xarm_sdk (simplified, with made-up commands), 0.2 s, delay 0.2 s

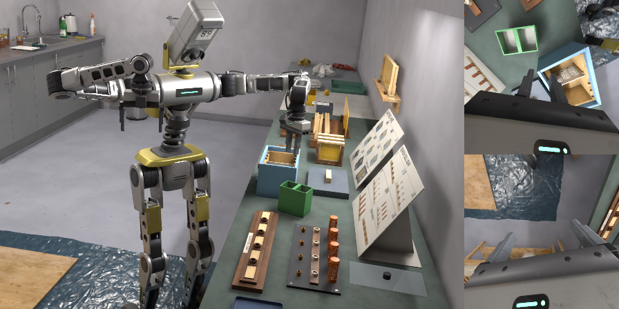R 330 -300 328, 0 0 -100, 49 87 0, 110. L 464 246 216, 0 0 -100, -100 -6 0, 31. Base. Camera 1759 -954 810, -77 55 -34, 56 82 6
right.set_servo_cartesian([330.0, -299.9, 328.2, -179.9, -0.1, 150.6])
right.set_gripper_position(850)
left.set_servo_cartesian([463.6, 246.3, 215.7, 179.8, 0.0, -86.6])
left.set_gripper_position(236)
base.move(0.0, 0.0, 0.0)

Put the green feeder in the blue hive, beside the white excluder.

right.set_servo_cartesian([330.0, -300.0, 328.1, -179.9, -0.2, 150.5])
left.set_servo_cartesian([521.4, 224.8, 184.6, 180.1, 0.1, -70.3])
left.set_gripper_position(267)
